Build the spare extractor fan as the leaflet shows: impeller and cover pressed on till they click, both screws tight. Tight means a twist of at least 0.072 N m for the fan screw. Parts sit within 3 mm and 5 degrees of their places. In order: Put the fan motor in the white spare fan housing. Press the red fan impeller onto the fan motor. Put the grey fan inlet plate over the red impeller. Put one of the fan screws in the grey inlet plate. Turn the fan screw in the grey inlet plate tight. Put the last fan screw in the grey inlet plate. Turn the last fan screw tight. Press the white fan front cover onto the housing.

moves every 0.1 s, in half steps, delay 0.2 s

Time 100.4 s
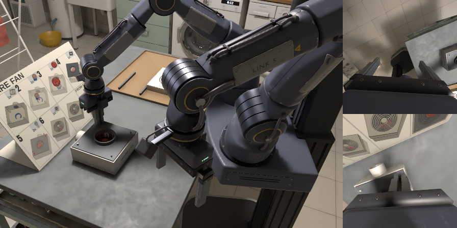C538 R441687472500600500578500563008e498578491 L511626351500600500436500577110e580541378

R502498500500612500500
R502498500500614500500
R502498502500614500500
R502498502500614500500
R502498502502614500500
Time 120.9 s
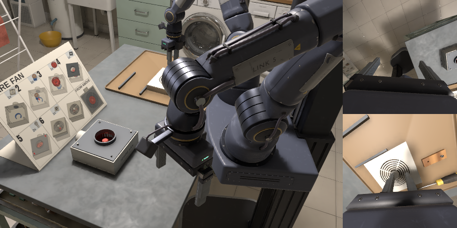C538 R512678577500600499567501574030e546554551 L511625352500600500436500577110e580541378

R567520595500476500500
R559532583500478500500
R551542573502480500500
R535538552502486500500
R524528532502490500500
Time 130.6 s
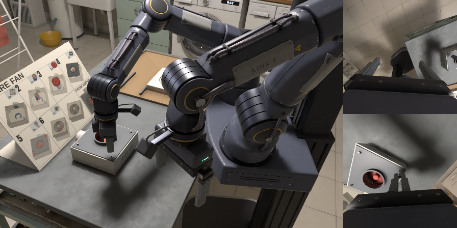C538 R459679428500600500518500402008e491591494 L511626351500600500436500577110e580541378

R502508502
R502508502
R502510502
R502510502
R502510502
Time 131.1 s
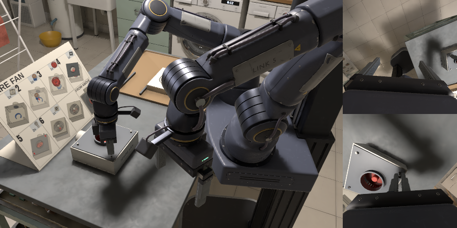C538 R459682428501600499518499402008e491593494 L511626351500600500436500577110e580541378

R502508502
R502508502
R502508502
R502510502
R502510500
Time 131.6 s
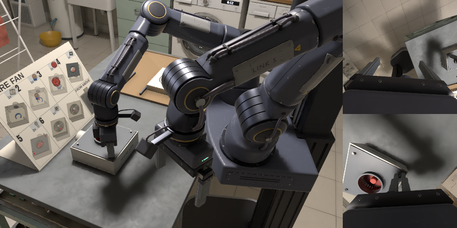C538 R459685429501600499518499402008e490594494 L511626351500600500436500577110e580541378

R502510500
R502508502
R502498502
hold
hold
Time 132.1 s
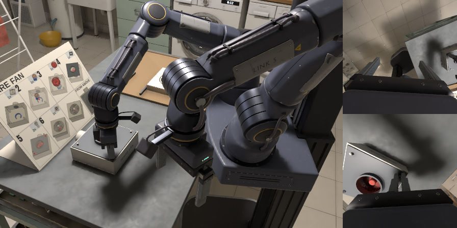C538 R459686429501600499518499402008e490595493 L511625351500600500436500577110e580540378

hold
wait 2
R502498502500508500500
R502498502500544500500
R502498502500584500500
R502498502502606500500
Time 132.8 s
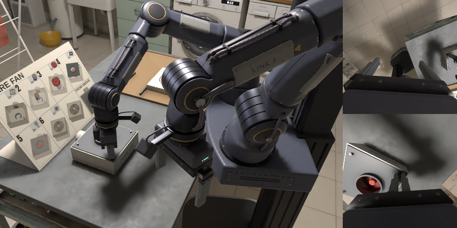C538 R459686429501600499513499401008e490594493 L511626351500600500436500577110e580541378

R502498502502612498500
R502498502502614498500
R502500502502612500500e508486484
R502498502502612500500
R502498502502612500500
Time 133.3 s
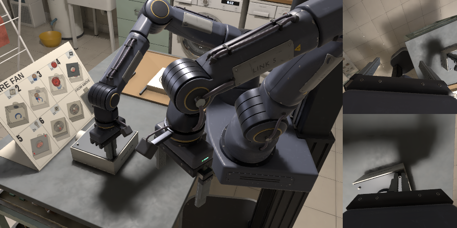C538 R459686428501600499427500431008e493589489 L511626351500600500436500577110e580541378

R502500502502612498500
R502500502500612498500
R502498502500612498500
R502498502502610500500
R502500502502610500500
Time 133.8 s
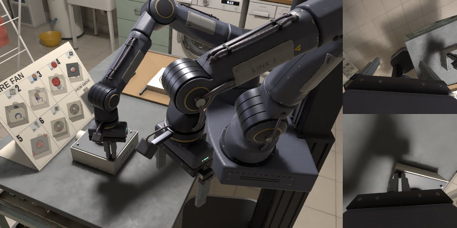C538 R459686428501600499403501525008e496585483 L511626351500600500436500577110e580540378

R502500502502612498500
R504500502502612498500
R504498502502612500500
R504500502500612500500
R504500502500612500500
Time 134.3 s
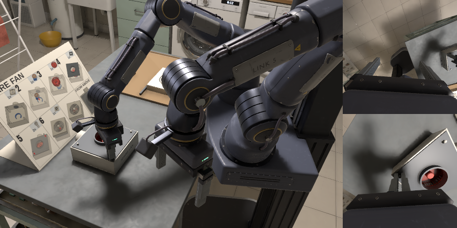C538 R459686429501600500467501595008e501581476 L511626351500600500436500577110e580540378

R502500502502612500500e514494476
R502500502502612498500
R502500502500612498500
R502500502500612500500
R502500500502612500500
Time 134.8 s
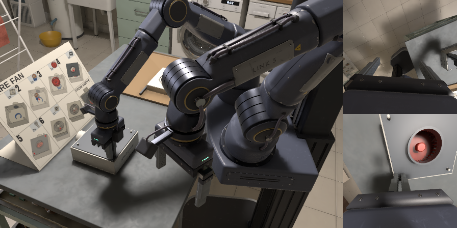C538 R459686429502600499562500578008e505579469 L511626351500600500436500577110e580540378

R502498500502612500500
R502500500502610500500
R502500500502610500500
R502500502500614500500
R500498502500604500500
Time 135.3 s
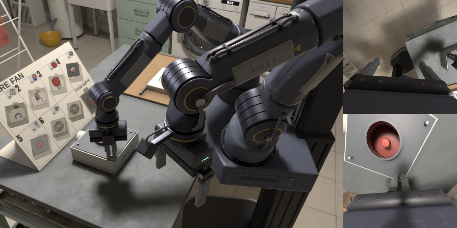C538 R460687429501600499600499490008e511578460 L511626351500600500436500577110e580540378

R500498502500570500500
hold
R500498502500504500500
hold
hold
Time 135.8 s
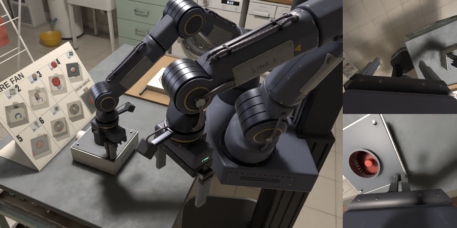C538 R460687428501600499577499436008e513578456 L511626351500600500436500577110e580540378

R502498502500500500510
R502498502500500500508
hold
hold
R502498502500492500500
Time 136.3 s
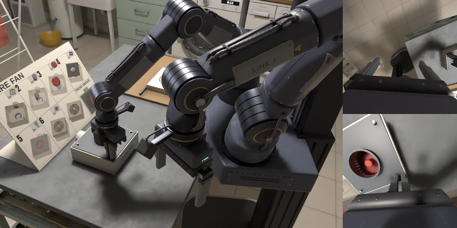C538 R459686429501600499577498436018e513578457 L511626351500600500436500577110e580540378

R502500502500454502500
R502500502498414502500
R502498502498390500500
R502498500498384500500
R502498500500384502500
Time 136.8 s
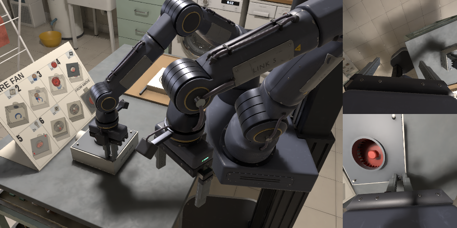C538 R459687429501600499598499480016e511578461 L511626351500600500436500577110e580540378

R504498502500386502500
R504498502500384502500
R502498502498384500500e474508538
R500498502498384500500
R500498502500386500500
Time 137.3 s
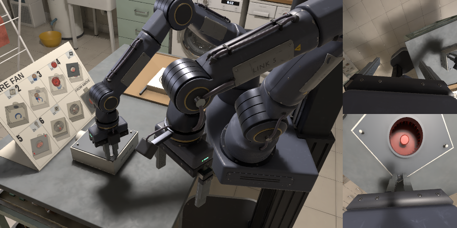C538 R460687429500600500574500567016e507578466 L511626351500600500436500577110e580540378

R504498502500386502500
R504498502500386500500
R502498502498384500500
R500500502498384500500
R502500502500386500500
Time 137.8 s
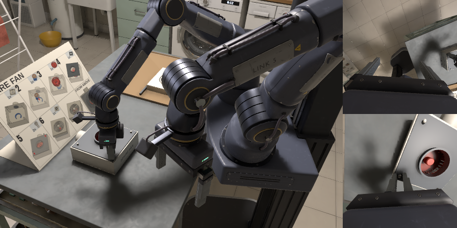C538 R459686429501600500472500596016e500581476 L511626351500600500436500577110e580540378

R504498500500386502500
R502498500500388502500
R502498502500384500500e482522530
R502498502500386500500
R500498502498384500500
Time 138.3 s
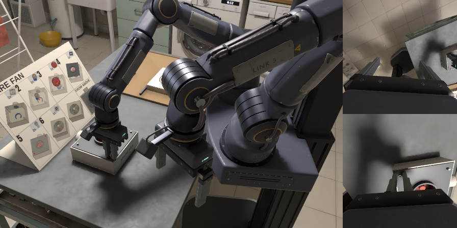C538 R460686428500600500404500527016e496585483 L511626351500600500436500577110e580540378

R502500502498386500500
R502500502500386502500
R502498502500386502500
R502498500500384500500
R502498502500388500500
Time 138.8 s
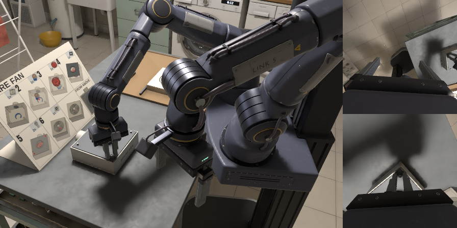C538 R459686429500600500428500431016e493589489 L511626351500600500436500577110e580540378

R502498502498386500500
R502498502498384500500e490524520
R502498502500392500500
R502498502500430502500
R502498500500470502500
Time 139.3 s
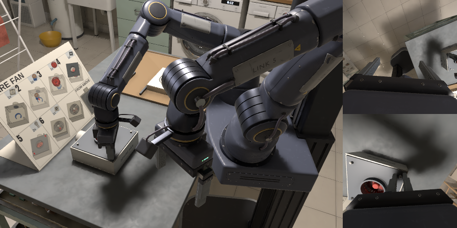C538 R459686429500600500509500400016e491594492 L511626351500600500436500577110e580541378

R502500500
R502500500500500500484
hold
R502498502
hold
hold
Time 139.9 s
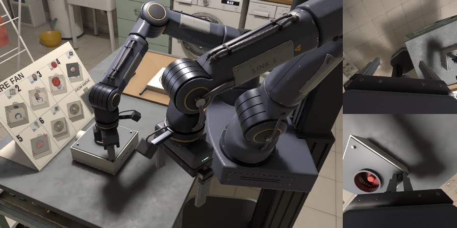C538 R459686429500600500531500405016e490595493 L511626351500600500436500577110e580541378

hold
R502498502500508500500
R502498502500546500500
R502498502500586500500
R502498502500608500500e506486488
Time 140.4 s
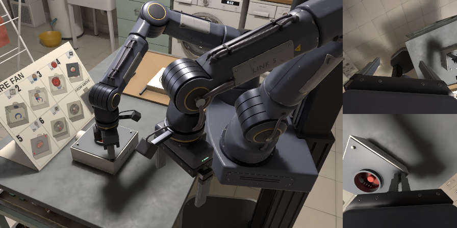C538 R459686429500600500526500403008e491594493 L511626351500600500436500577110e580541378

R502498502500612500500
R502498502500616500500
R502498502500616500500
R502498502500616500500
R502498502500616500500
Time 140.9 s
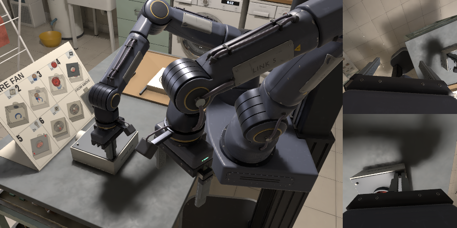C538 R459686428500600500435500424008e493590489 L511626351500600500436500577110e580541378

R502498502502614500500
R502498504502614500500e510486480
R502498502500616500500
R502498502500616500500
R502498502500614500500
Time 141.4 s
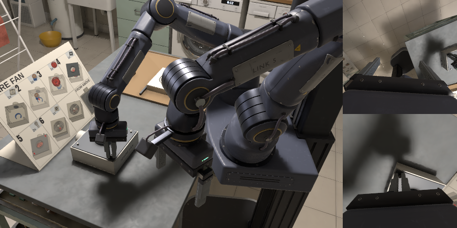C538 R459686429500600500401500516008e496585483 L511625351500600500436500577110e580541378

R502498502500614500500
R502498502500616500500
R502498502500614500500
R502498502500616500500
R502498502500614500500
